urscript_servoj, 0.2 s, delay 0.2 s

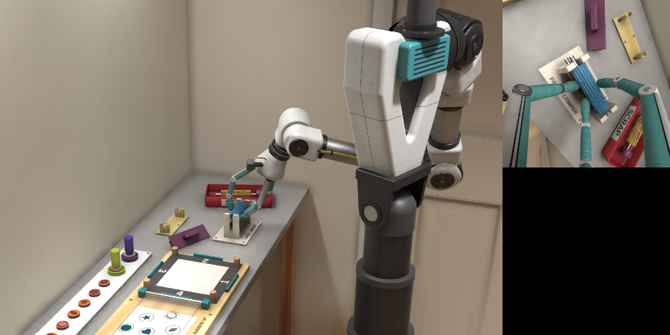R joints 9 27 -41 119 16 -79 82, 513 -83 61, 43 22 -87, 78 -57 24, 30, tips 0 -20 198, 23 13 200, -16 8 199. Torso joints 491. Base. Camera -744 1155 898, 65 -66 -37, -71 -70 1
servoj([0.1583, 0.4679, -0.7212, 2.0714, 0.2755, -1.3709, 1.4330])
rq_move(212)
set_thumb([0.000, -0.020, 0.198])
set_index([0.023, 0.013, 0.200])
set_middle([-0.016, 0.008, 0.199])
set_torso([0.491])
set_base([0.000, 0.000, 0.0000])

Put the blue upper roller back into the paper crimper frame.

servoj([0.1553, 0.4670, -0.7218, 2.0639, 0.2725, -1.3619, 1.4310])
rq_move(199)
set_thumb([0.000, -0.026, 0.198])
set_index([0.027, 0.015, 0.200])
set_middle([-0.022, 0.012, 0.199])
